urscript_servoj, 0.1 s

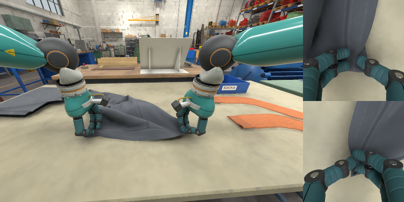R joints 72 51 -76 102 70 -71 46, 466 -144 22, 14 6 -99, 92 37 16, 0, tips 0 -2 141, 12 6 144, -12 6 144. L joints 75 51 -79 94 -107 70 -124, 497 173 17, 14 -1 -99, -98 11 -14, 9, tips 0 13 143, 12 -14 145, -12 -14 145. Torso joints 484. Base. Head -4 27. Camera 199 -6 270, 89 -6 -45, -7 -100 0
servoj([1.2543, 0.8949, -1.3221, 1.7807, 1.2171, -1.2451, 0.8051]) # right
rq_move(255) # right
set_thumb([0.000, -0.002, 0.141]) # right
set_index([0.012, 0.006, 0.144]) # right
set_middle([-0.012, 0.006, 0.144]) # right
servoj([1.3086, 0.8900, -1.3846, 1.6412, -1.8645, 1.2199, -2.1720]) # left
rq_move(237) # left
set_thumb([0.000, 0.013, 0.143]) # left
set_index([0.012, -0.014, 0.145]) # left
set_middle([-0.012, -0.014, 0.145]) # left
set_torso([0.484])
set_base([0.000, 0.000, 0.0000])
set_head([-0.0699, 0.4711])

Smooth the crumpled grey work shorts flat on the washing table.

set_thumb([0.000, 0.016, 0.129]) # right
set_index([0.012, -0.011, 0.135]) # right
set_middle([-0.012, -0.012, 0.135]) # right
servoj([1.3116, 0.8917, -1.3830, 1.6424, -1.8598, 1.2238, -2.1738]) # left
rq_move(188) # left
set_thumb([0.000, 0.025, 0.146]) # left
set_index([0.012, -0.024, 0.147]) # left
set_middle([-0.012, -0.025, 0.147]) # left
set_base([0.000, 0.000, -0.0001])
